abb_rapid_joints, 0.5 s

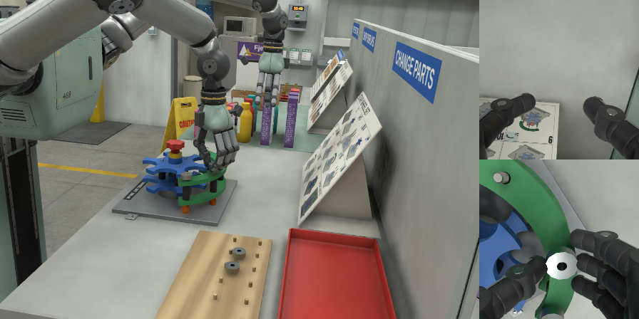R joints 123 13 -114 104 -67 24 -151, 498 -34 125, 4 -1 -100, 87 -49 4, 22, tips 0 -19 144, 23 18 146, 0 21 147, -23 17 146. L joints 136 33 -139 83 -75 40 39, 589 327 215, 0 -1 -100, 0 100 -1, 41, tips 0 30 145, 23 -102 129, 0 -28 146, -23 -100 131. Torso joints 673. Base. Camera 704 -1021 495, -13 93 -34, 98 16 6
T_ROB_R: MoveAbsJ [122.8,13.1,-114.4,104.0,-67.2,24.4,-151.4], vmax, fine, tool0;
T_ROB_R: g_MoveTo 22.3;
T_ROB_R: Set_thumb [0.0,-18.6,144.1];
T_ROB_R: Set_index [23.0,17.8,145.6];
T_ROB_R: Set_middle [0.0,21.4,146.6];
T_ROB_R: Set_ring [-23.0,17.0,145.7];
T_ROB_L: MoveAbsJ [136.4,32.6,-139.1,82.8,-75.3,40.1,38.9], vmax, fine, tool0;
T_ROB_L: g_MoveTo 40.6;
T_ROB_L: Set_thumb [0.0,30.2,144.9];
T_ROB_L: Set_index [23.0,-102.1,129.4];
T_ROB_L: Set_middle [0.0,-28.1,146.4];
T_ROB_L: Set_ring [-23.0,-100.5,131.1];
Set_torso [673.3];
Set_base [0.0,0.0,0.0];

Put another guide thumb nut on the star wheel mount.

T_ROB_R: MoveAbsJ [122.3,13.1,-114.6,104.0,-67.0,23.9,-151.4], vmax, fine, tool0;
T_ROB_R: g_MoveTo 7.3;
T_ROB_R: Set_thumb [0.0,-14.6,142.3];
T_ROB_R: Set_index [23.0,17.5,145.5];
T_ROB_R: Set_middle [0.0,13.3,144.5];
T_ROB_R: Set_ring [-23.0,16.0,145.7];
T_ROB_L: g_MoveTo 41.3;
T_ROB_L: Set_thumb [0.0,30.4,145.2];
T_ROB_L: Set_index [23.0,-101.5,129.7];
T_ROB_L: Set_middle [0.0,-28.4,146.3];
T_ROB_L: Set_ring [-23.0,-103.6,128.0];
